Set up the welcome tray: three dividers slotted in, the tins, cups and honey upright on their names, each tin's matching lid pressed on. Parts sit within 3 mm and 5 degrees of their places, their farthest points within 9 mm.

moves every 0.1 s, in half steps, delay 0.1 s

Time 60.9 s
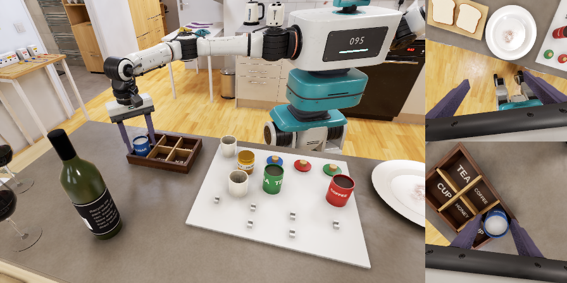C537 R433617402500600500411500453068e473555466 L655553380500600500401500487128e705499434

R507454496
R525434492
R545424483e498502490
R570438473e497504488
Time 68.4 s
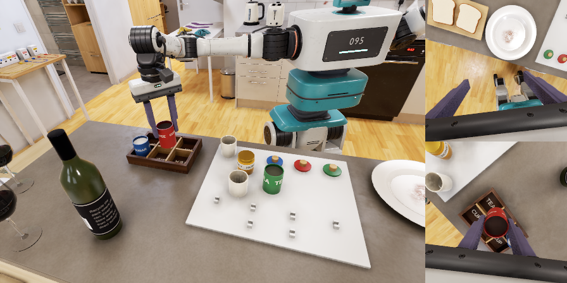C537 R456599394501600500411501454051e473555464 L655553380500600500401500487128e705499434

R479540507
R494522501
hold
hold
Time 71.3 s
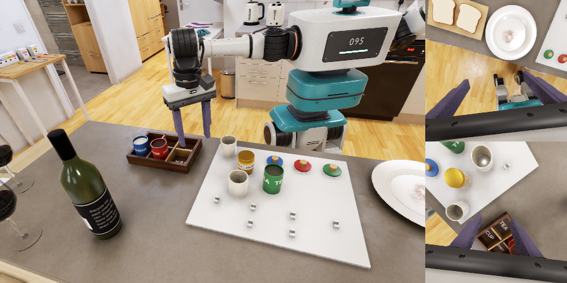C537 R486598381500600500411500454068e473554451 L655553380500600500401500487128e705499434

R601500457e511494436
R600500455e516490432
R598502456e520488429 Le500494500
R599502457e526492428
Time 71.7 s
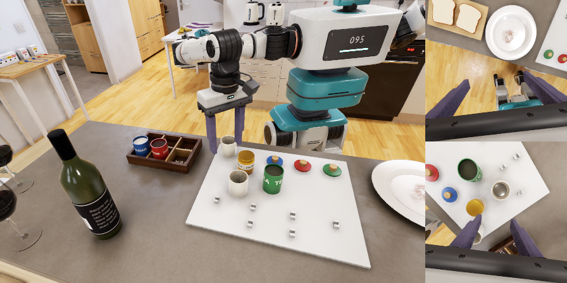C537 R506599372500600500411500454068e476552440 L655553380500600500401500487128e705498434

R599502457e531494425
R597508458e536490427
R588514462e537494433
R563520472e528500454
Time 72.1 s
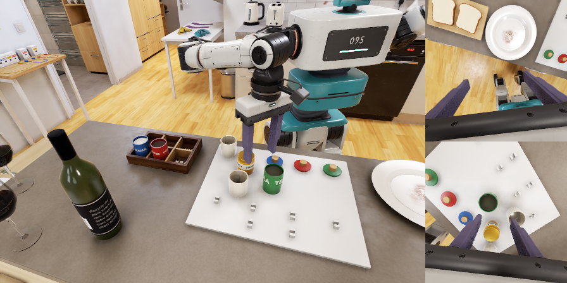C537 R529600362500600501411500454068e484550419 L655553380500600500401500487128e705498435

R539522482
R517514492
hold
R498500500
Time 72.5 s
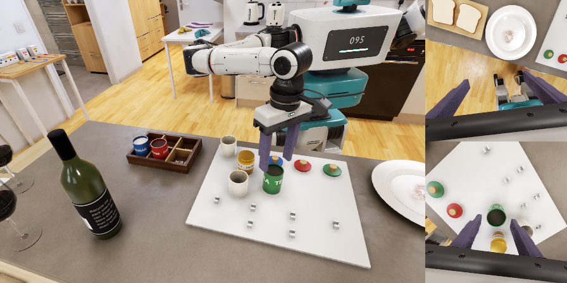C537 R535604359500600500411500454068e487551416 L655553380500600500401500487128e705498435

hold
hold
hold
R500520500
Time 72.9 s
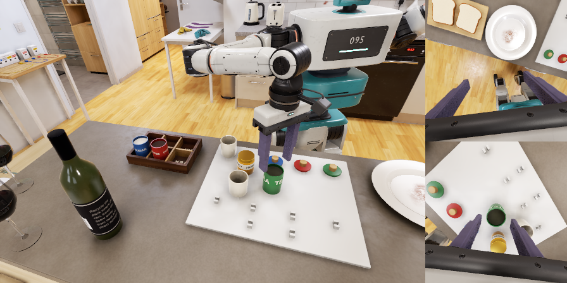C537 R534604360500600500411500454068e487551416 L655553380500600500401500487128e705498435

R502540500
R500550500
R500546500
R500536500
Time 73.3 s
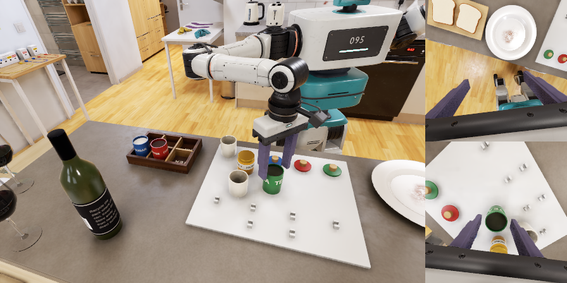C537 R535612359500600500411500454068e486553416 L655553380500600500401500487128e705498435

R500524500500500500472
R500512500
R500504500
R500502500
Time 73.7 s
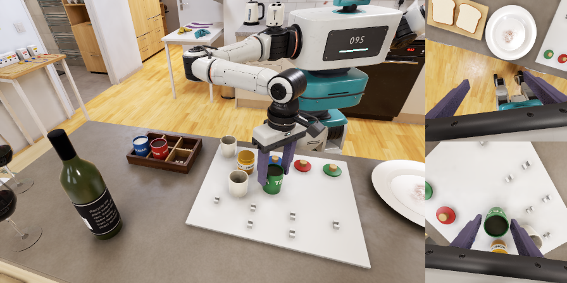C537 R535616359500600500411500454068e486554417 L655553380500600500401500487128e705498435

hold
hold
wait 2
R498478500
R494452501
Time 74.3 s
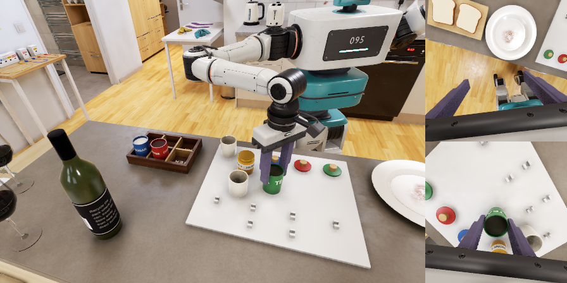C537 R535616360500600501411500454051e486554417 L655553380500600500401500487128e705498435

R485424506
R469412516
R443430528
R419458538
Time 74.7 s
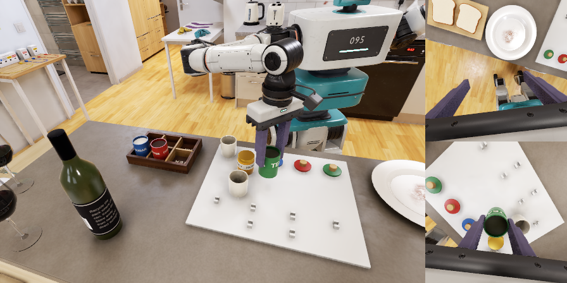C537 R529600362500600500411500454051e485551419 L655553380500600500401500487128e705498435

R406482544
R400494545
R400500547
R400502547
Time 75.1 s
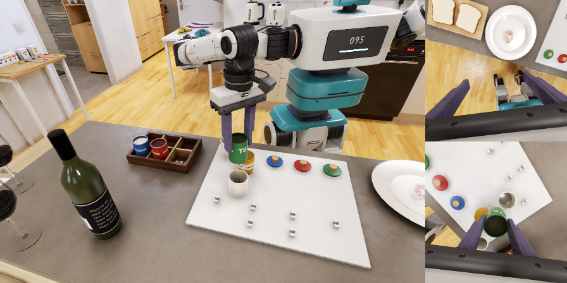C537 R508596372501600500411501454051e477551434 L655553380500600500401500487128e705498435

R400500547
R400500545
R402506544e490510562
R402514544e494512559
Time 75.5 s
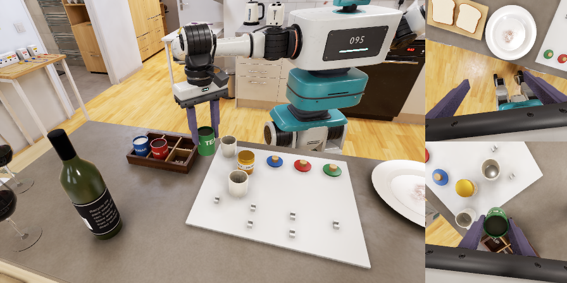C537 R483597383501600500411501454051e473554454 L655553380500600500401500487128e705498435

R409526543e497510554
R421538538e499508548 Le498498500
R446542525e502504533
R474536510e503502522
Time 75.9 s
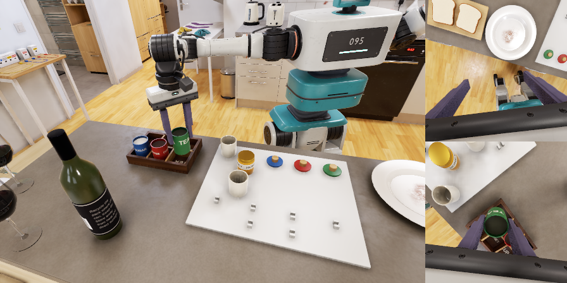C537 R467605391501600500411501454051e473555464 L655553380500600500401500487128e705498435

R492522502e500500508
Re500500502
hold
hold
R500516502
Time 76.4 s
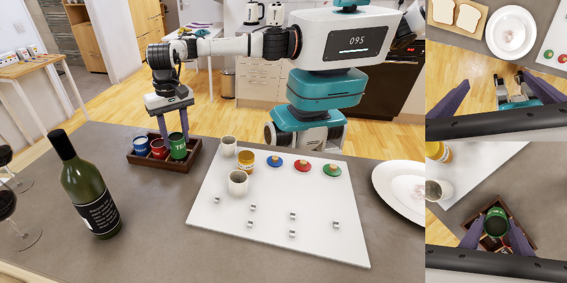C537 R466607392500600500411500454051e473555465 L655553380500600500401500487128e705498435

R500530502
R500534500
R500532500
R500526500
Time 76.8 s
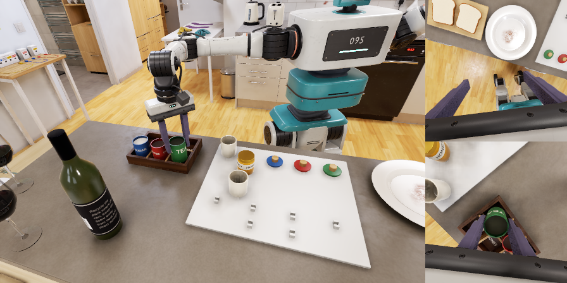C537 R466613392500600500411500454051e473555466 L655553380500600500401500487128e705498435

R500518500498500500517
hold
hold
hold
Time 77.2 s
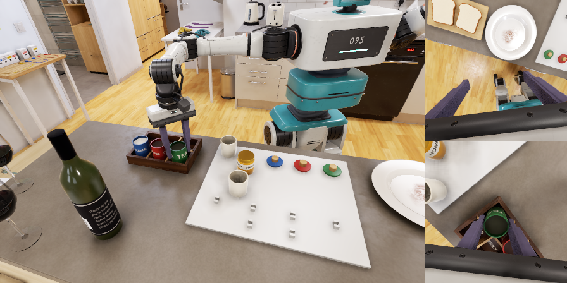C537 R466617392500600500411500454068e473555467 L655553380500600500401500487128e705498435

hold
hold
hold
R500478500
R505456497
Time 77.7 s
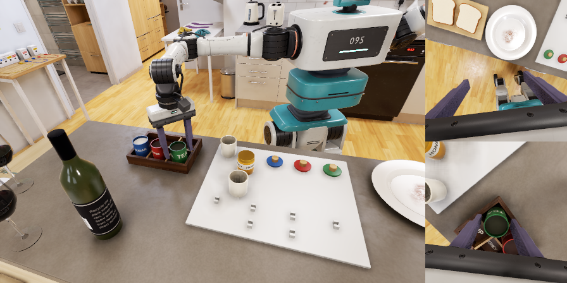C537 R466616392500600500411500454068e473555467 L655553380500600500401500487128e705498435

R525444484
R545442466
R564462451
R577484442
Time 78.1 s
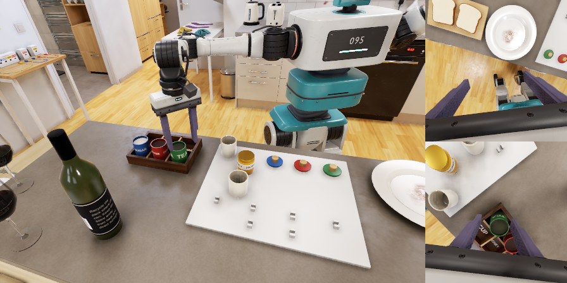C537 R475604385500600499411500454068e473554459 L655553380500600500401500487128e705498435

R582496439
R583500437
R583502437
R583504437
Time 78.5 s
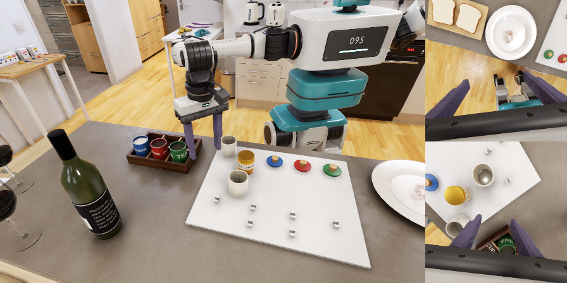C537 R491604373500600500411500454068e474553446 L655553380500600500401500487128e705498435

R580506439e525492426
R573508445e525490432 Le503504495
R554510460
R535512473
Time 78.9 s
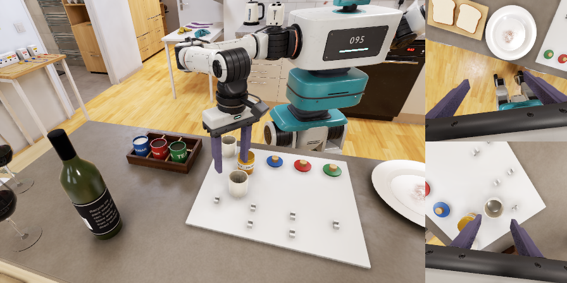C537 R508605359500600500411500454068e480552428 L655553380500600500401500487128e705499434

R516510488
R503504497
hold
hold
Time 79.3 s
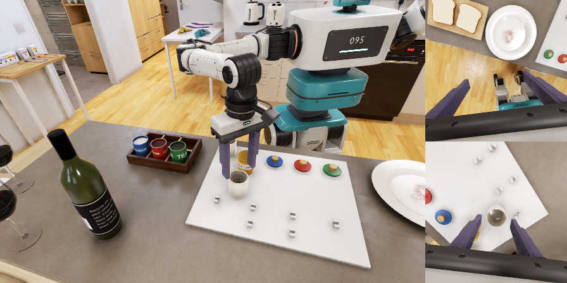C537 R510607358500600500411500454068e481552426 L655553380500600500401500487128e705499434

R500518500
R500536500
R498542500
R498538500500498500500
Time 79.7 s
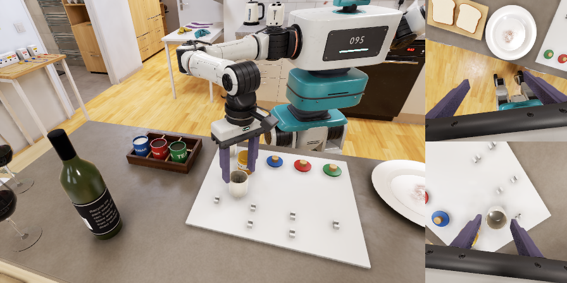C537 R510613358500600500411500454068e480553426 L655553380500600500401500487128e705499434

R500530500
R500522500500500500473
R500512500
R500504500
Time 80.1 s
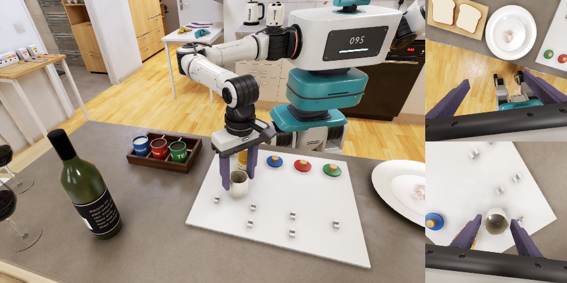C537 R510618358500600500411500453068e480554427 L655553380500600500401500487128e705499434

hold
hold
hold
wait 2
R498478500
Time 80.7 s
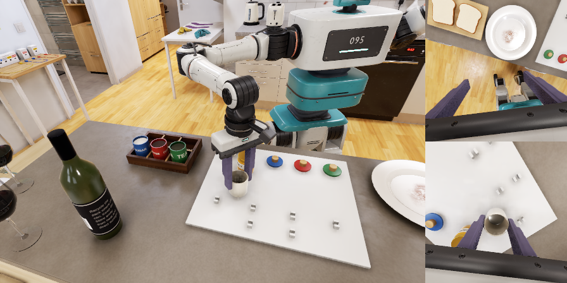C537 R510618358500600500411500454053e480554427 L655553380500600500401500487128e705499434

R495454503
R485428514
R469414526
R450422541
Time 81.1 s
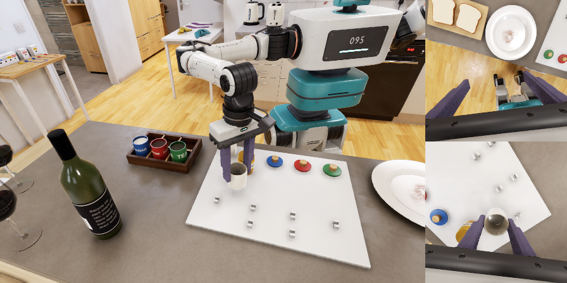C537 R509609359500600500411500453053e480553428 L655553380500600500401500487128e705499434

R435440555
R425460564
R420478567
R418490569
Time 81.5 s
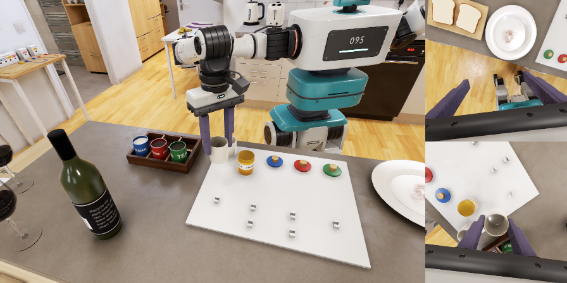C537 R495595370500600499411500454053e476552439 L655553380500600500401500487128e705499434

R416498570
R416500570e490514568
R416500568e497516564
R418500567
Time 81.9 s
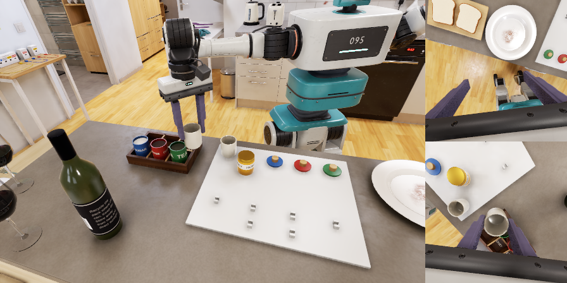C537 R475594388500600499411500453053e473555459 L655553380500600500401500487128e705499434

R418500569e500496560
R416500570e505482563 Le502496500
R416502570e508470558
R418504569e512462557
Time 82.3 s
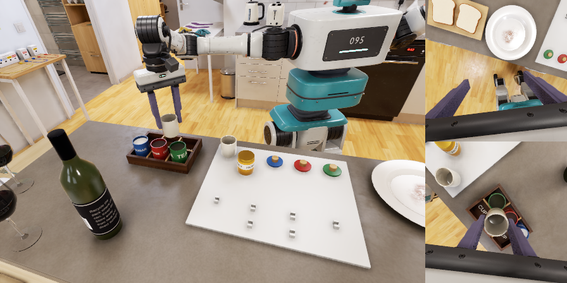C537 R458594401501600499411500453053e473554470 L655553380500600500401500487128e705499434

R421512564e514452550
R435538553e514464540
R451564537e509488527
R474564521e504504517
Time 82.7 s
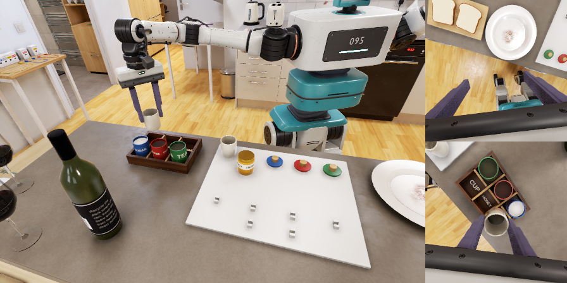C537 R442598415500600500411500453053e476545480 L655553380500600500401500487128e705499434

R492548508
R500524500
hold
hold
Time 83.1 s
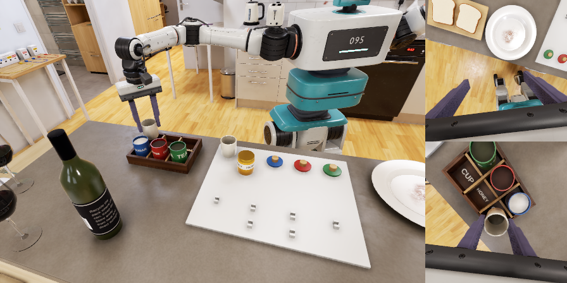C537 R438609418500600500411500453053e477546483 L655553380500600500401500487128e705499434

hold
R500516502
R499532502
R498536500
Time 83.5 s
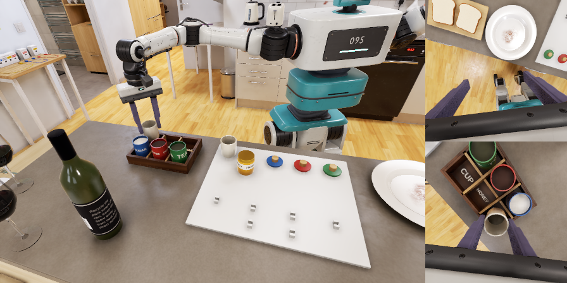C537 R438611418500600500411500453053e477546483 L655553380500600500401500487128e705499434

R500534500
R500528500
R500518500500500500515
hold
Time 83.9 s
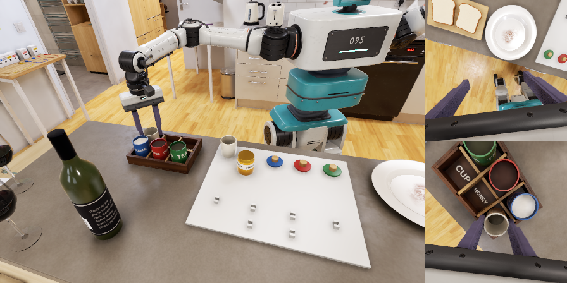C537 R438618418500600500411500453053e477547483 L655553380500600500401500487128e705499434

hold
hold
hold
hold
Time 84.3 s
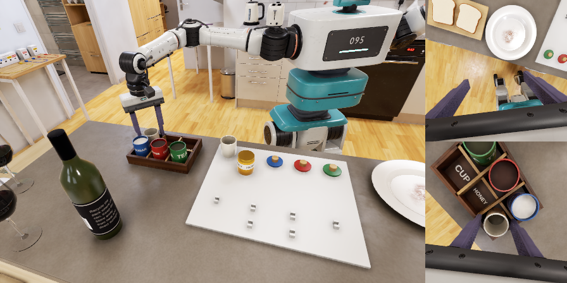C537 R438619418500600500412500453068e477547483 L655553380500600500401500487128e705499434

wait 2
R500476500
R504452499e500500502
R525438494
R552434487
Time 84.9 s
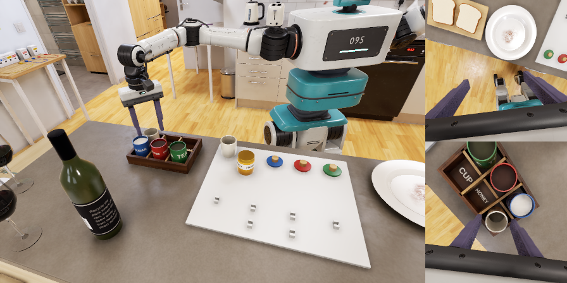C537 R440610417500600500411500454068e477546483 L655553380500600500401500487128e705499434

R580454481
R597482474
R604496473e500502500
R606500472e497510495
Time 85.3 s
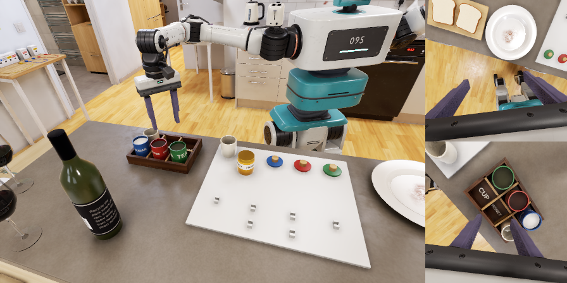C537 R457604413499600500411499453068e478545485 L655553380500600500401500487128e705499434

R608502470
R608502470
R606502472
R606502472
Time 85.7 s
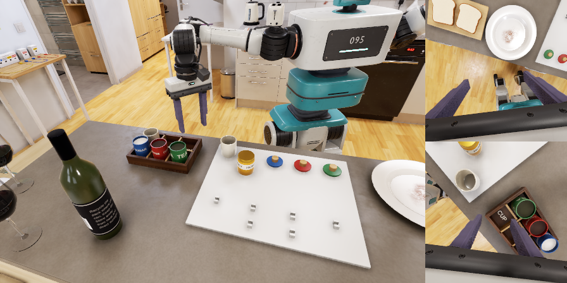C537 R481604407499600500411499454068e477545482 L655553380500600500401500487128e705499434

R603506473e488510449
R595508475e489516439
R571512481
R546514487
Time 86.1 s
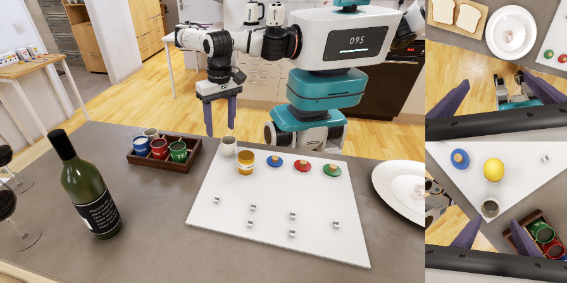C537 R504605401499600500412499453068e474548469 L655553380500600500401500487128e705499434

R521510495
hold
R500500500
hold
R500502498
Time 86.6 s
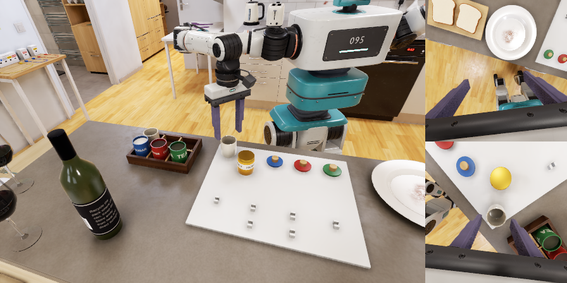C537 R506607400500600500411500453068e473548467 L655553380500600500401500487128e705499434

R500518498
R501536498
R502542500
R500538500
